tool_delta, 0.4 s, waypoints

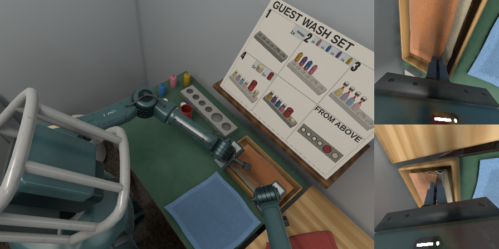R 339 891 321, 38 87 30, -69 49 -53, 4. L 219 891 476, 39 87 30, -69 49 -53, 4. Base. Camera 939, 3 81 59, 100 -4 0

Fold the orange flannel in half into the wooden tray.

R499503498497500500496 L499504498498500500496 B500500500
